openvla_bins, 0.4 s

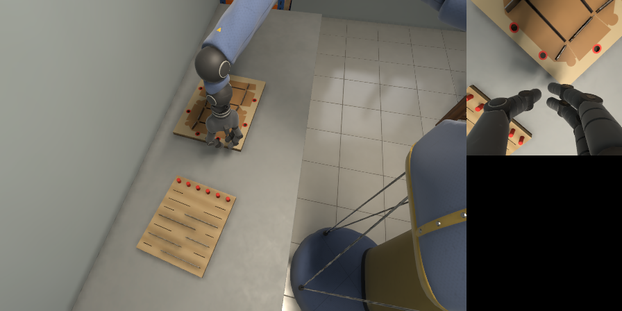R -31 -47 973, 3 50 86, 93 -33 15, 10, tips 0 -17 176, 15 16 178, -15 15 178. Base. Camera 904, -4 -50 -86

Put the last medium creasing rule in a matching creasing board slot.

104 205 84 127 101 80 16 128 128 128 128 128 128 128 128 128 128 128 128
